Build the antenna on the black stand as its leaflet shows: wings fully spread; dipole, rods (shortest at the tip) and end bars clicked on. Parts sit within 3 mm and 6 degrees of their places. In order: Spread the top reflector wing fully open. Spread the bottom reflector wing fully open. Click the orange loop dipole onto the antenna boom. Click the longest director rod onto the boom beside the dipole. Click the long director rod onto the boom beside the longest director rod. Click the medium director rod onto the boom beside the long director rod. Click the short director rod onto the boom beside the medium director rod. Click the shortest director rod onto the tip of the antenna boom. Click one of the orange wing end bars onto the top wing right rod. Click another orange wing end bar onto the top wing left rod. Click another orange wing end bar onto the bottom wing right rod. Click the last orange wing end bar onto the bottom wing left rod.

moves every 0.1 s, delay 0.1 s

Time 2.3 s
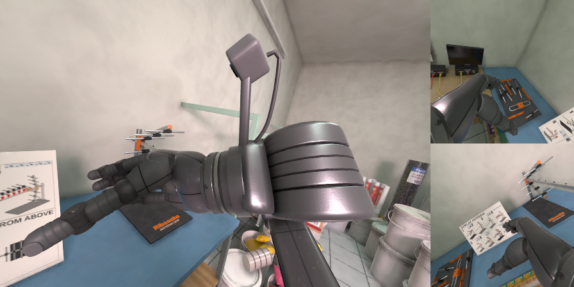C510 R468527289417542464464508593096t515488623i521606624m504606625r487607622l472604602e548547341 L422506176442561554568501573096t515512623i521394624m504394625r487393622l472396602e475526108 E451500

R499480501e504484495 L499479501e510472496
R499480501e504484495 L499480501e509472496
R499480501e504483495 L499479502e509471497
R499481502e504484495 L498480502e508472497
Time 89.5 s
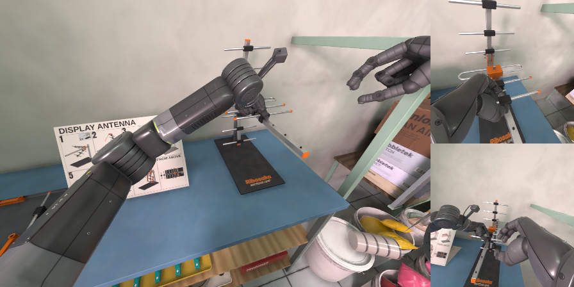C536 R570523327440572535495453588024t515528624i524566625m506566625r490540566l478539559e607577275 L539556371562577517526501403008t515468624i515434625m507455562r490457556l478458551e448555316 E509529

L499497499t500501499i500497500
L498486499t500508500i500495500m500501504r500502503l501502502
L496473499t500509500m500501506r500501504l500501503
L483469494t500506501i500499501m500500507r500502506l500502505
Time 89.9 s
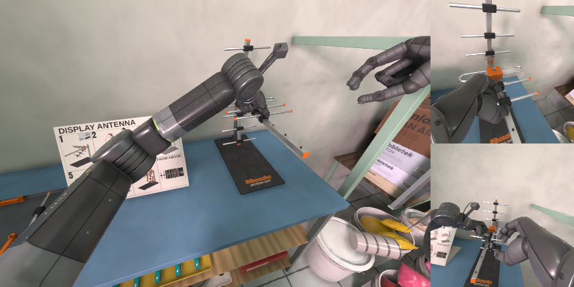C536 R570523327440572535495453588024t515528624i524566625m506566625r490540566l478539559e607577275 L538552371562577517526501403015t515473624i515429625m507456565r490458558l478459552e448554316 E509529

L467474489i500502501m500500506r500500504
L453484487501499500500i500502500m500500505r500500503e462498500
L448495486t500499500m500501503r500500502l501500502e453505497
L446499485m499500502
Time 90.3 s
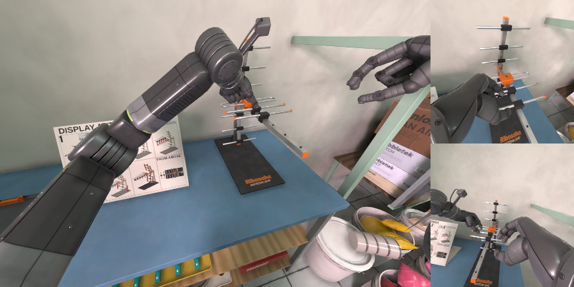C536 R570523327440572535495453588024t515528624i524566625m506566625r490540566l478539559e607576275 L523543367561577519527502404018t515477624i515430626m507456572r490458563l478461557e439550316 E509529

L446500484500500499500r500500502l500500502
L448502483m500500501r500501501
L447503483501500500500r500501501l500500501
L449507481501499500500r500501501e453511481
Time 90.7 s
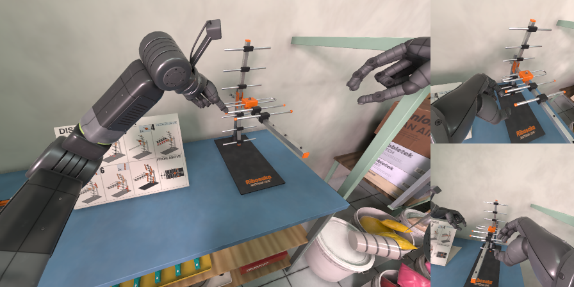C536 R570524327440572535495453588024t515528624i524566625m506566625r490540566l478539559e607577275 L501544360562576519527503404018t515476624i515430625m506457574r490459565l478461559e418555312 E509529

L450512478
L456519474500500500500
L461526472500500500500
L469532470501499500500
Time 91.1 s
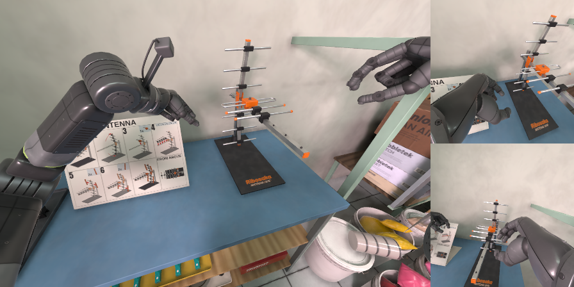C536 R570523327440572535495453588024t515528624i524566625m506566625r490540566l478539559e608577275 L480550350562575522528504404018t515476624i515430625m507457574r490460566l478461559e398561302 E509529

L476536469
L484531475
L491522482
L496511490
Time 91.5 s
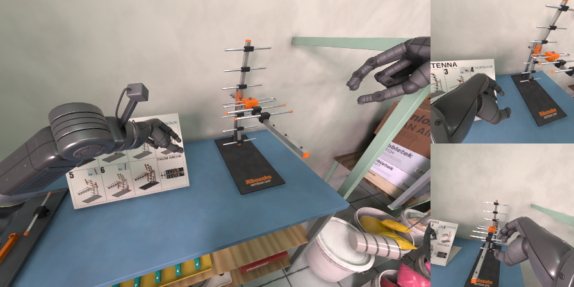C536 R570523327440572535495453588024t515528624i524566625m506566625r490540566l478539559e608577276 L471564339562575523529505405018t515476624i515430625m507457574r490460566l478461559e383569288 E509529

L499503497500500500500
hold
hold
L500499498
B497505503
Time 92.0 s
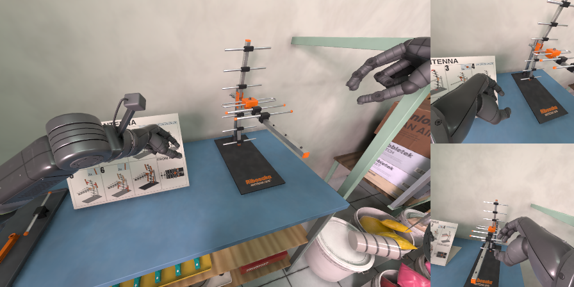C536 R570523327440572535495453588024t515528624i524566625m506566625r490540566l478539559e608577276 L470566338562575523529505405018t515476624i515430625m507457574r490460566l478461559e380570285 E509529

B492514507
B487524513
B482533518
B477541522
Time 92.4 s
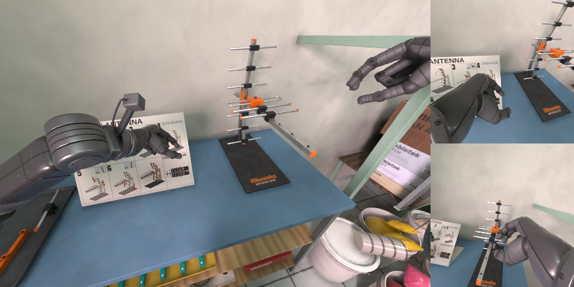C536 R569524327440572535496453588024t515528624i524566625m506566625r490540566l478539559e606577275 L470566337562575523529505405018t515476624i515430625m507457574r490460566l478461559e378569284 E509529

B474548525
B471553528
B469556530
B468555530
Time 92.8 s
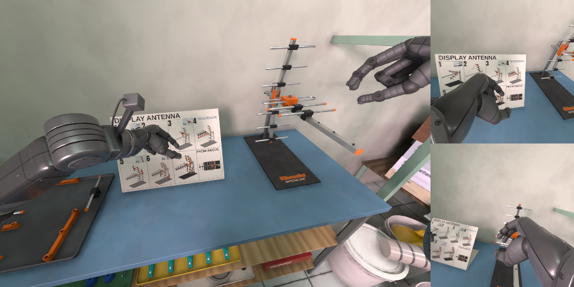C536 R570524327440572535495453588024t515528624i524566625m506566625r490540566l478539559e607577275 L470566337562575523529505405018t515476624i515430625m507457574r490460566l478461559e379569284 E509529

B468556530
B470553528
B472550527
B475545524
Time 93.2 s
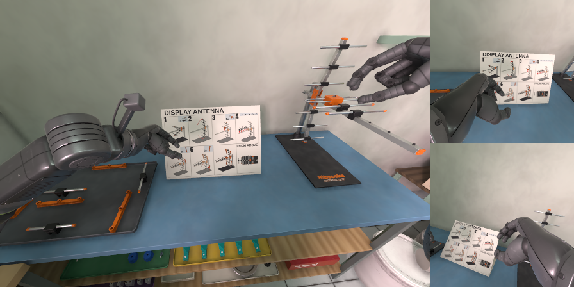C536 R570523327441572535495453588024t515528624i524566625m506566625r490540566l478539559e605577276 L470566338562575523529505405018t515476624i515430625m507457574r490460566l478461559e377570283 E509529

B479538520
B484529516
B489520511
B495510505
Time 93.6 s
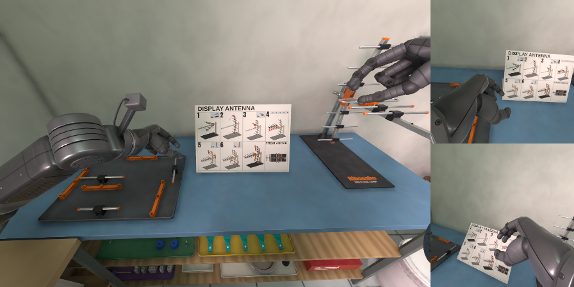C536 R570523327441572535495453588024t515528624i524566625m506566625r490540566l478539559e609577276 L471566338562575523529505404018t515476624i515430625m507457574r490460566l478461559e382570286 E509529

hold
hold
hold
hold
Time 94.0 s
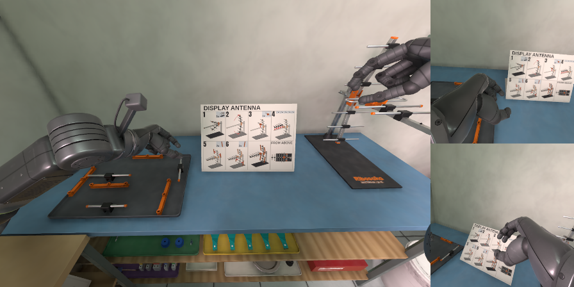C536 R570524327440572535496453588024t515528624i524566625m506566625r490540566l478539559e608577275 L471566338562575523529505404018t515476624i515430625m507457574r490460566l478461559e381570286 E509529

hold
hold
hold
hold
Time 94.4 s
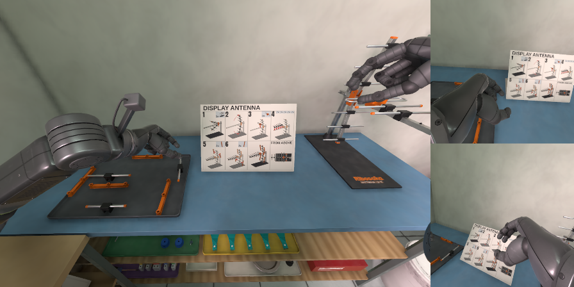C536 R570523327441572535495453588024t515528624i524566625m506566625r490540566l478539559e608577276 L470566338562575523529505405018t515476624i515430625m507457574r490460566l478461559e380570285 E509529

L488504503500501500500
L474511507500503500500
L462516510500504500500
L456519513500504499500
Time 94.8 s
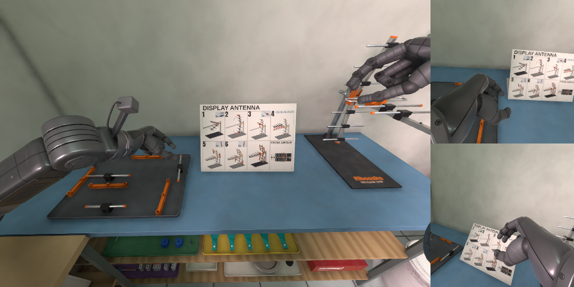C536 R570523327440572535495453588024t515528624i524566625m506566625r490540566l478539559e607577275 L463570340563575521526505404018t515476624i515430625m507457574r490460566l478461559e372568273 E509529

L453520514499505499500
L453520514499505500500
L452519515500505500500
L453518515500505500500
